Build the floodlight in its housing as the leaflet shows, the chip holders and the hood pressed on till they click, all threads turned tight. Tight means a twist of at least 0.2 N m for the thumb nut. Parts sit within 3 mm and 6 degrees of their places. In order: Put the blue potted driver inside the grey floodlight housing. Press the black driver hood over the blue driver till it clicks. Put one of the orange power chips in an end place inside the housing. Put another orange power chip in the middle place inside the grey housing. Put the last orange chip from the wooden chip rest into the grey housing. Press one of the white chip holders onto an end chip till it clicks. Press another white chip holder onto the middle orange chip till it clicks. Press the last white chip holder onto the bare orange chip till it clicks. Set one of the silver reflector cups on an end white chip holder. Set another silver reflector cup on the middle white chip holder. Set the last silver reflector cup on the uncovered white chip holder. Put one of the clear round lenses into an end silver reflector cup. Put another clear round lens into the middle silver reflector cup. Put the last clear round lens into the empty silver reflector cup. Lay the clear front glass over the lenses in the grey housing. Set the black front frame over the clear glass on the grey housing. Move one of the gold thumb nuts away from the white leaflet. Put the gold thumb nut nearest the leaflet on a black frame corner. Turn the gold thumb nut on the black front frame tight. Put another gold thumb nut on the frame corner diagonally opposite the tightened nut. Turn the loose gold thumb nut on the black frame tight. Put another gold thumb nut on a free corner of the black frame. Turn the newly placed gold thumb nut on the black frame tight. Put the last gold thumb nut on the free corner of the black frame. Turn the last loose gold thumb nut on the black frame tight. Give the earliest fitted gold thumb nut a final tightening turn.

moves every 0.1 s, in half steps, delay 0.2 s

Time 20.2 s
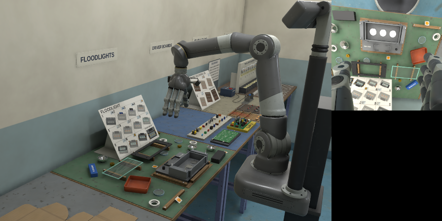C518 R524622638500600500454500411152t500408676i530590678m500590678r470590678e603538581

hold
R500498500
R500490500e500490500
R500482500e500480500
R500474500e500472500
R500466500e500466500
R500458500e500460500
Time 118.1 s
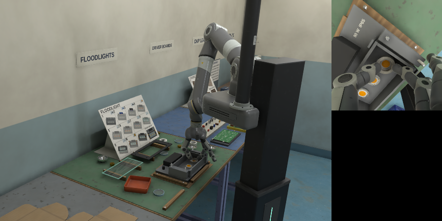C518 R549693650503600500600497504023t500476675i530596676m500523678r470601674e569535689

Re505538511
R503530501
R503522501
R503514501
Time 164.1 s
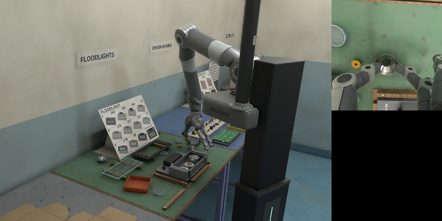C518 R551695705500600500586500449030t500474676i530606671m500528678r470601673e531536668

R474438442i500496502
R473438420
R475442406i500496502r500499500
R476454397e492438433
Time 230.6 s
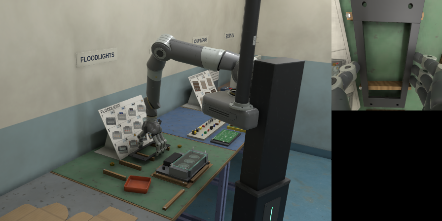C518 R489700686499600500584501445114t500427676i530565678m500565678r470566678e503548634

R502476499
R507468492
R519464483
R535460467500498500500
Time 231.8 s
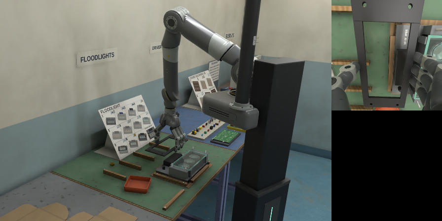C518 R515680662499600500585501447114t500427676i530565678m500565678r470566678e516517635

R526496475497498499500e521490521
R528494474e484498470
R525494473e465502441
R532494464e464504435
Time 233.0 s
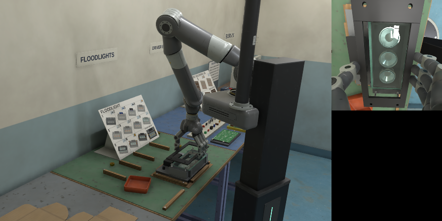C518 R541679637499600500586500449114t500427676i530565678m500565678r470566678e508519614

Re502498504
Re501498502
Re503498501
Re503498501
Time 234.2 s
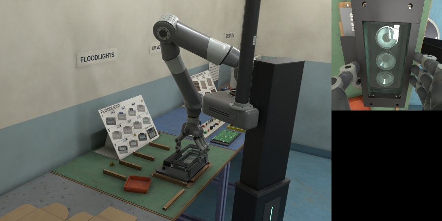C518 R542682637499600500586501449114t500427676i530565679m500565678r470566678e505525611

R500508500
R500510500
R500510500
hold
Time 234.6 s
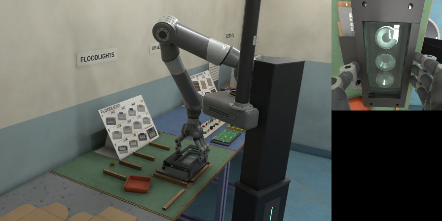C518 R542683636499600500586501449114t500427676i530565678m500565678r470566678e504526611

hold
hold
R500506500
R500514500
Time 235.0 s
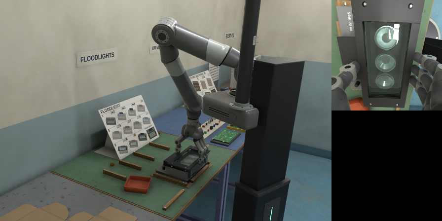C518 R542685636499600500586501449114t500427676i530565679m500565678r470566678e504528611

R500514500
R500510500t500518501i500491500m500490500r500490500
R500506500t500506501i500497500m500497500r500496500
Rt500499500i500501500m500501500r500501500
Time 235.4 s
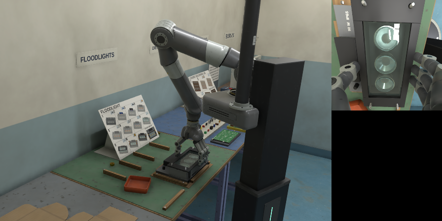C518 R542687636499600501586501449114t500428676i530565678m500565678r470566678e502531611

Rt500498500i500502500m500502500r500502500
Rt500497500i500503500m500503500r500503500
Rt500496500i500504500m500504500r500504500
Rt500495500i500507500m500507500r500507500
Rt500498500
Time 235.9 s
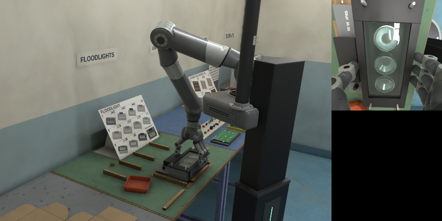C518 R542688636499600500586501449120t500424676i530567678m500568678r470568678e502532611

Rt500501500
Ri500502500
R500498500
R500490500
R502476499
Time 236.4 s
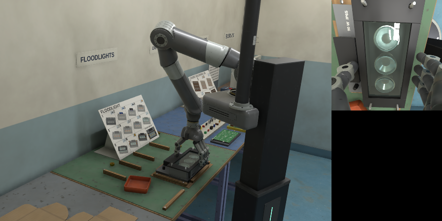C518 R542688636499600500586501449128t500423676i530574678m500574678r470574678e502532611

R502460499
R500452500
R501468502
hold
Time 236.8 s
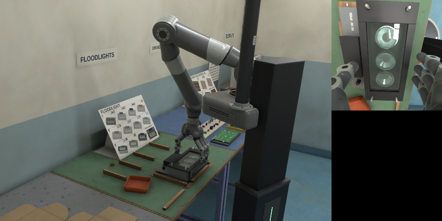C518 R542681636499600501586501449127t500423676i530574678m500574678r470574678e505526611

hold
hold
Ri500501500
Rt500498501i500509499m500503500r500508499
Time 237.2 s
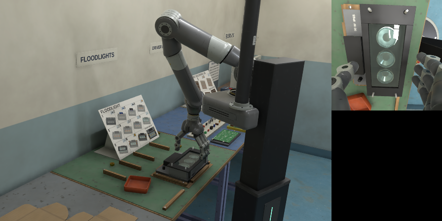C518 R542679637499600501586501449127t500423676i530574678m500574678r470574678e507520611

Rt500492501i500526494m500508500r500520496
Rt500487500i500534489m500513500r500538487
Rt500487500i500541480m500513500r500537485
Rm500509500r500528485
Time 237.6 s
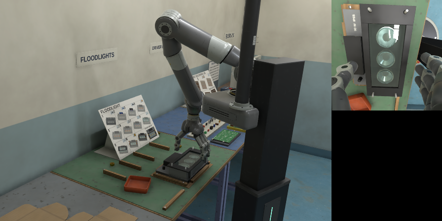C518 R542679636499600500586501449137t500419676i530590676m500579678r470587676e507520611

hold
Ri500505495r500508493
hold
Ri500501499r500504497 B501500500
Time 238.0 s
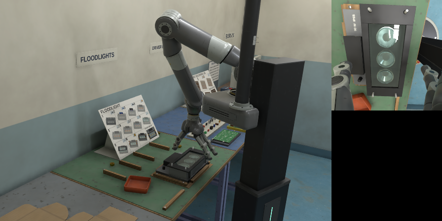C518 R542679636499600500586501449152t500408676i530623658m500591678r470620661e507520611

Ri500505496 B509500500
R500500500i500505496 B524500500
Ri500503497 B539500500
B548500500
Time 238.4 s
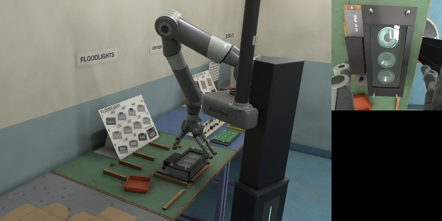C518 R541678638499600501586501449152t500408676i530623658m500591678r470625656e506520613

B548500500
Ri500503497 B542500500
B529500500
B514500500
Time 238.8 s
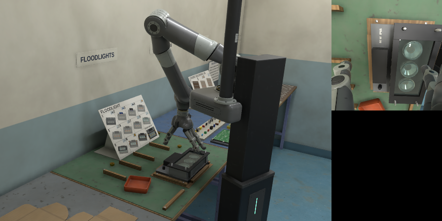C518 R528679655499600500586501449152t500408676i530622660m500591678r470625657e495520628

hold
hold
hold
hold
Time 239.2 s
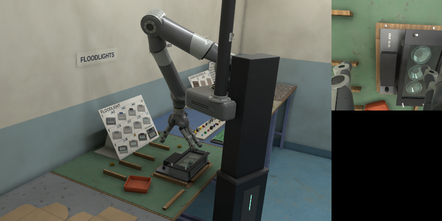C518 R525679659499600500586501449152t500408676i530622659m500591678r470625657e491520635

hold
hold
R502498510498500501500t500503500i500502498m500496500
R502496525496502502500t500511500m500488500
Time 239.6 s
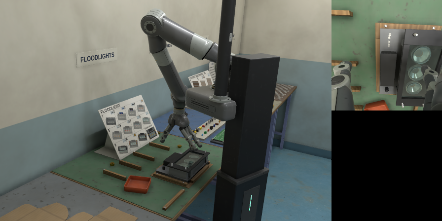C518 R525679659499600500586501449152t500408676i530622659m500591678r470625657e491520634

R503492540496502502500
R505492550496502502500t500510499i500503497m500490499
R508492562495504502500t500508499m500490500
R509494573495506504500t500507499m500489500
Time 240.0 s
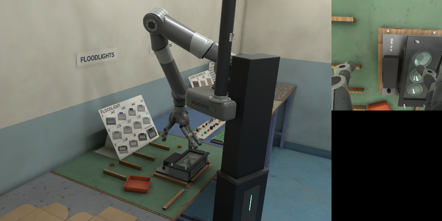C518 R526677665498600498585501448138t500418677i530621660m500579679r470625657e493519641

R511498578497504503500t500506499m500488500
R511500578496504502500t500507500m500489500
R508500577496504502500t500507500m500489500
R508504577496504502500t500508500m500488500
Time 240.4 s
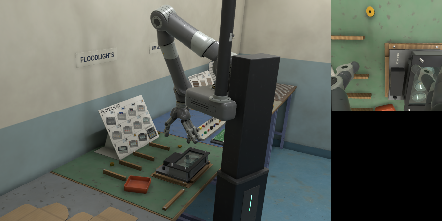C518 R528677681496600495584501445118t500426676i530621660m500567678r470625657e501516659

R510506577496504502500t500508500m500489500
R510506577497504503500t500509500m500488500
R508508577497506503500t500509500m500488500
R508510577497506503500t500509500m500488500
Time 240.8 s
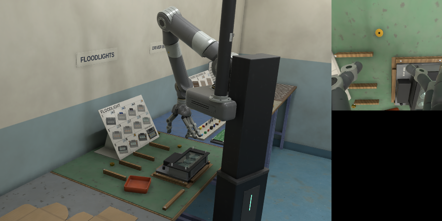C518 R530678698495600492582500443097t500433676i530621660m500554678r470625657e508517672

R508510577497504503500t500509500m500488500
R507508576497504503500t500510500m500488500
R509508575496504502500t500509500m500488500
R510510577496504502500t500511500m500489500
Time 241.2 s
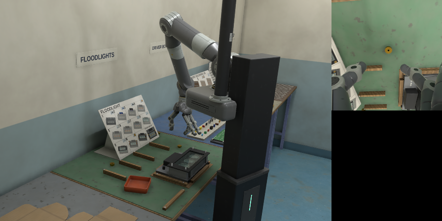C518 R531680715492599489580500440074t500443676i530621660m500540678r470625657e511524681

R508510577497504503500t500511500m500494500
R507506576497504503500t500512500m500496500
R507504565497504503500t500512500
R508504551497504503500t500512500
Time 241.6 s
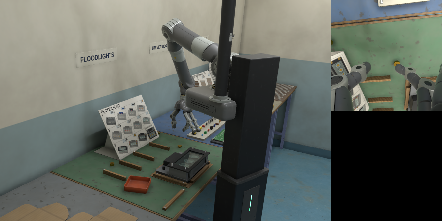C518 R533682732490599486578499437051t500454676i530621660m500529678r470625657e514532689

R506502537t500505500m500498500
R502500523499502503500t500505499i500503498m500491498r500498501
R500500511t500504500i500504496m500500499r500499500
R498500505501500502500t500506498i500503497m500495498
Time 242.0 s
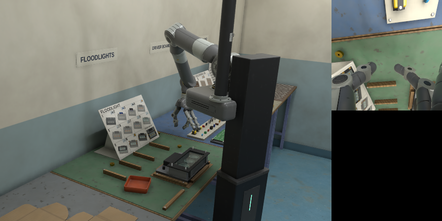C518 R534682743488598484576499435039t500465676i530621660m500527678r470625657e518538695

R487502506t500512497i500497502m500488496r500495504
R473504514t500502499i500501499m500501500r500501499
R456508524t500501501m500506502r500502499
R441510535
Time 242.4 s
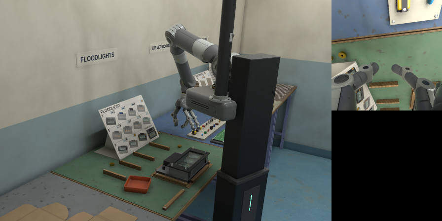C518 R532683744487598484576500435022t500472674i530622659m500518675r470622659e519539696

R429514543
R418514548
R413516550
R414514552
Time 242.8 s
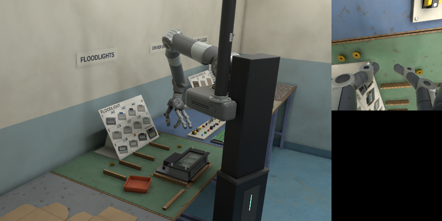C518 R519685752487598484576499435032t500471676i530624657m500526678r470625657e515546695

R415514551
R415512551
R427510543
R441508535
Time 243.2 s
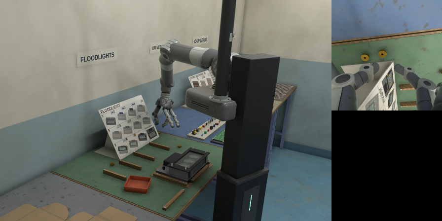C518 R499688763488598483576499435032t500471676i530624657m500527678r470625657e513559696

R459504527
R475502518
R489502509
R496500502
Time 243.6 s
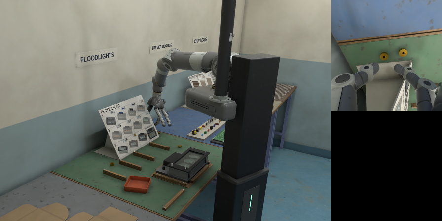C518 R488690770488598484576499435032t500471676i530624657m500527678r470625657e516572698

hold
hold
R501514502
R502530504
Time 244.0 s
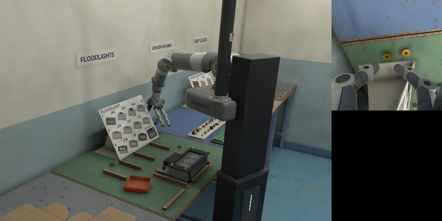C518 R487690771487598484576500435032t500471676i530624657m500527678r470625657e517573698

R500542500
R497542497
R498536495
R498528495
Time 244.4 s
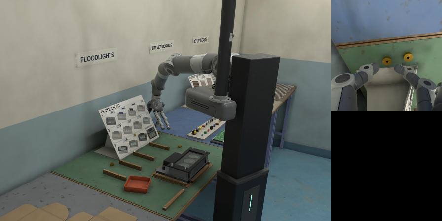C518 R486697771487598484576499435032t500471676i530624657m500527678r470625657e519579699

R497520497
R497514497
R499506498
R500502500
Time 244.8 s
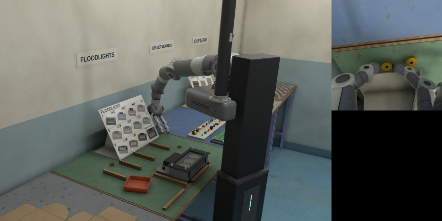C518 R486702770487598484576500435032t500471676i530624657m500527678r470625657e521585699

hold
Rt500504500m500496500
Rt500505500m500495500
R502500499498500501500m500495500
Rt500505500m500495500
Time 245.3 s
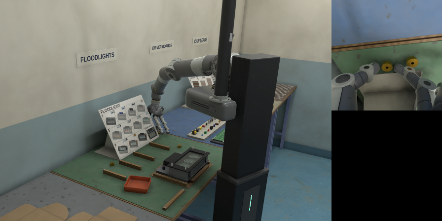C518 R486703770487598484576500435031t500472676i530624657m500526678r470625657e521585699

Rt500505500m500495500
Rt500505500m500495500
Rt500502499m500496498
R500502500t500506498i500496504m500490496r500497503
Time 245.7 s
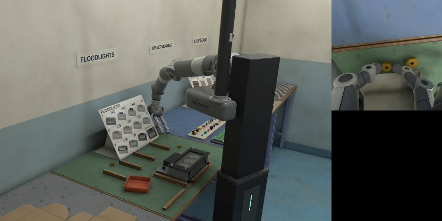C518 R486703770486598484576500435021t500477676i530624657m500521679r470625657e521586700

Rt500510496i500493506m500483493r500493506
Rt500511496m500483493r500492507
Rt500512496i500492506m500483494r500492506
Ri500492506r500492506
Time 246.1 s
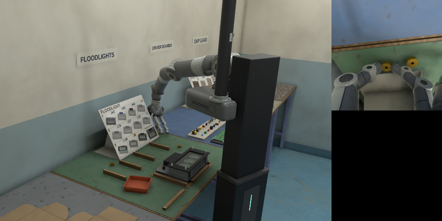C518 R486703770486598484576500435018t500477676i530620661m500519678r470621660e522586700

Ri500492506r500492506
Ri500492505r500492505
Ri500492505r500492505
R500500500i500492505
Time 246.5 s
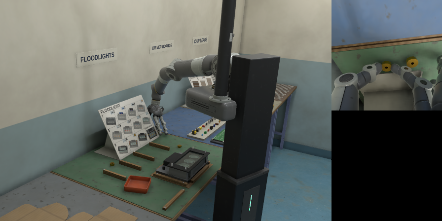C518 R486703770486598484576500435018t500478676i530611668m500519678r470612667e522586700

R500492500i500492505r500493504
R503482501
R502470505r500494503
R505462506
